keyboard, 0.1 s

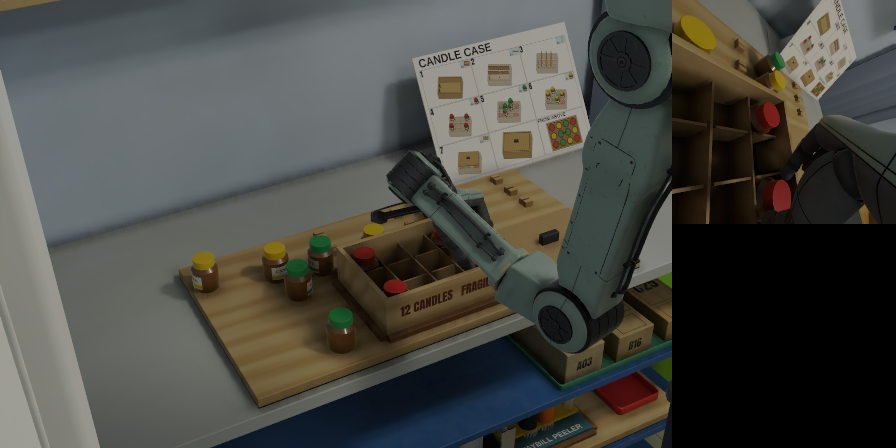R 205 936 1349, 40 91 -13, 32 0 95, 27, tips 20 24 149, 19 87 150, 8 54 76, -13 52 68. Base. Camera 1860, -2 54 84, 100 5 0

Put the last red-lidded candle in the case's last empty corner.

> r7 middle 0 0 4 ring 0 -1 4
